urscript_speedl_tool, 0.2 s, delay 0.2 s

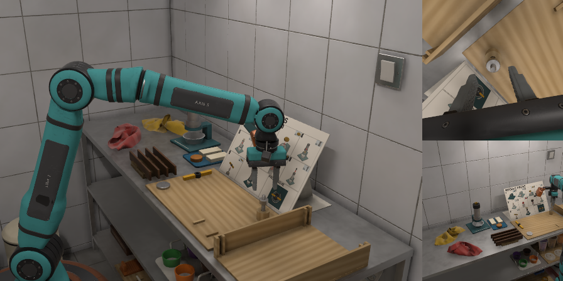R 163 638 1241, 0 100 0, -100 0 -10, 52. Camera 767, 0 37 93, 100 0 0

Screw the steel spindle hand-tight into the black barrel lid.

speedl(in_tool([-0.003, 0.004, 0.118, 0.00, 0.00, 0.00]), a=5)
rq_move(135)
